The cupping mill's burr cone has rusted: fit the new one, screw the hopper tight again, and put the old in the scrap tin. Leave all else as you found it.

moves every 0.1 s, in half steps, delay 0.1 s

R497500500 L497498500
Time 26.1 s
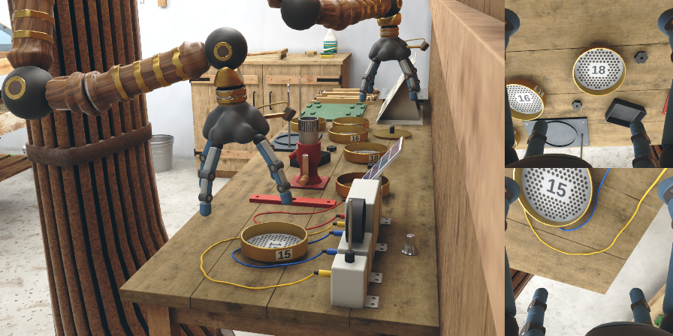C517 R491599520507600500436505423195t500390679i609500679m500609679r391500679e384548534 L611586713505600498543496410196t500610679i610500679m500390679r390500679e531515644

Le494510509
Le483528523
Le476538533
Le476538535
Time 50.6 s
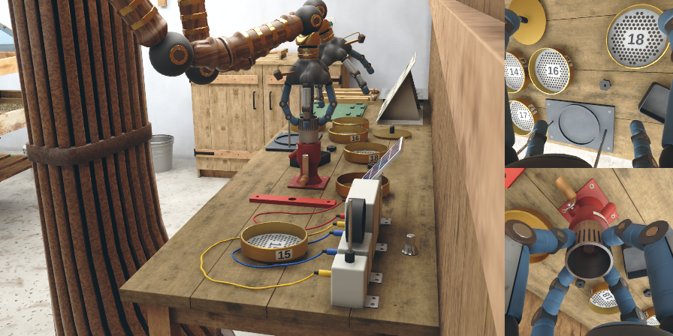C517 R538594653500600500498500600052t500465678i536499678m500537678r464500678e448538601 L578583732540590516542498409196t500610679i610500679m500390679r390500679e459556684

R499496501501398499500i473503486m499471485r528501486
R499496501500398500500
R499494501500400500500
R499494501501400499500
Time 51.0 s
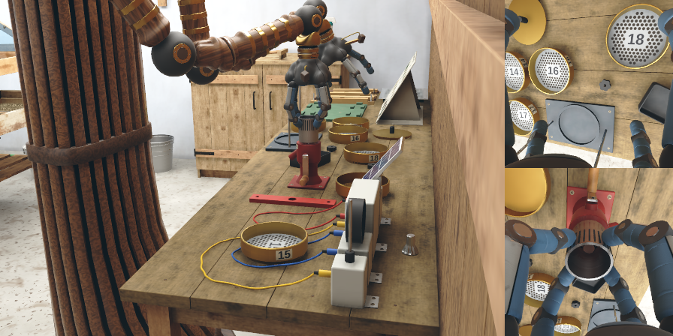C517 R538594653500600499428500569052t500465678i536499678m500537678r464500678e451537597 L578583732540590516542498409196t500610679i610500679m500390679r390500679e459556684

R499496501501400499500
R499496501501406499500e513494490
R497496500501442501500
hold
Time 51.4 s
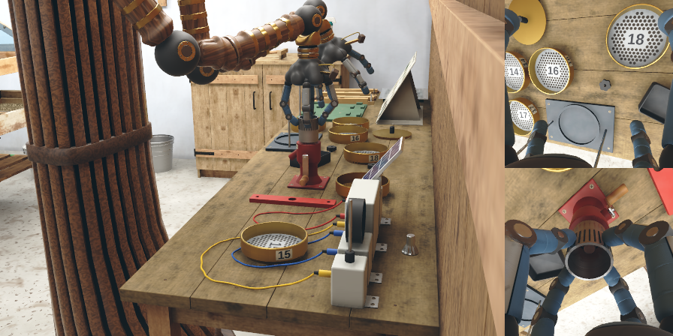C517 R538594653500600499401500510052t500465678i536500677m500537678r464500678e452537594 L578583732540590516542498409196t500610679i610500679m500390679r390500679e459556684

R496496501501498499500
hold
hold
R497496500500498500500t500514494i479502491m499477490r522500491 Lt500497500i497500500m500503500r503500500
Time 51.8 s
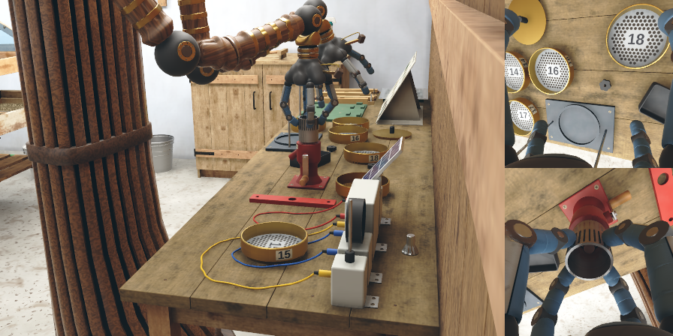C517 R538594653500600500400500502052t500465678i536500677m500537678r464500678e452537594 L578583732540590516542498409196t500610679i610500679m500390679r390500679e459556684

Rt500505498i493501497m500492497r508500497 Lt500492500i491500500m500509500r509500500
Rt500499500i501500500m500501500r499500500 Lt500488500i488500500m500512500r512500500
R497496500501504501500t500499500i501500500m500501500 Lt500490500i489500500m500511500r511500500
R497498500500514500500t500498500i501500500m500501500r498500500 Lt500492500i489500500m500511500r511500500
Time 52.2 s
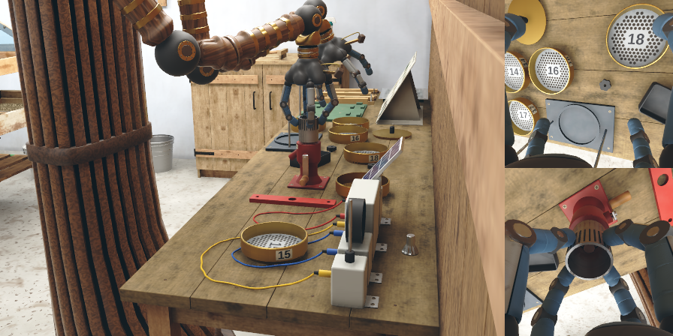C517 R538594653500600500400500501056t500463678i538499678m500539679r462500679e453537594 L578583732540590516542498409179t500599679i599500679m500401679r401500679e459556684

R497498500500528500500t500498500i501500500m500501500 Lt500495500i489500500m500511500r511500500
R497498500500554500500t500494500i505500500m500505500r495500500 Lt500495500i489500500m500511500r511500500
R497500500500578500500t500494500i507501500m500506500r494500500 Lt500494500i489500500m500511500r511500500
R496500499500592500500i505501500 Lt500492500i489500500m500511500r511500500
